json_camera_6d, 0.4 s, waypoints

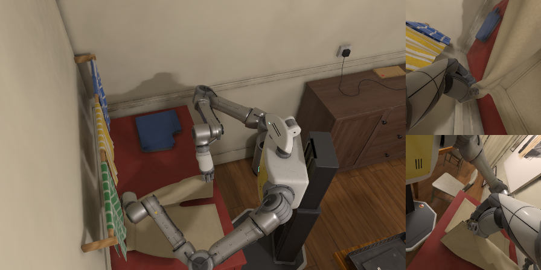R 26 200 1563, -1 64 77, 20 75 -63, 0, tips 18 48 132, 23 64 136, 7 62 135, -11 56 132. L -374 352 1597, -41 53 74, 18 85 -50, 0, tips 18 -48 132, 23 -65 137, 6 -61 135, -11 -55 131. Base. Camera 2328, 0 -68 -74
{"right": {"position": [0.026, 0.200, 1.563], "rotation": [0.980, -0.147, 0.134, 0.199, 0.753, -0.627], "gripper": 0.000, "thumb": [0.018, 0.048, 0.132], "index": [0.023, 0.064, 0.136], "middle": [0.007, 0.062, 0.135], "ring": [-0.011, 0.056, 0.132]}, "left": {"position": [-0.374, 0.352, 1.597], "rotation": [0.892, 0.073, 0.446, 0.182, 0.846, -0.501], "gripper": 0.000, "thumb": [0.018, -0.048, 0.132], "index": [0.023, -0.065, 0.137], "middle": [0.006, -0.061, 0.135], "ring": [-0.011, -0.055, 0.131]}, "base": [0.000, 0.000, 0.000]}

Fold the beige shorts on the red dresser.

{"right": {"position": [0.034, 0.249, 1.552], "rotation": [0.983, -0.135, 0.127, 0.184, 0.776, -0.603], "gripper": 0.000, "thumb": [0.022, 0.079, 0.115], "index": [0.021, 0.039, 0.125], "middle": [0.006, 0.050, 0.129], "ring": [-0.011, 0.056, 0.132]}, "left": {"position": [-0.371, 0.374, 1.593], "rotation": [0.896, 0.103, 0.432, 0.120, 0.880, -0.459], "gripper": 0.000, "thumb": [0.022, -0.080, 0.114], "index": [0.021, -0.038, 0.125], "middle": [0.006, -0.050, 0.130], "ring": [-0.011, -0.055, 0.131]}, "base": [0.000, 0.000, 0.000]}
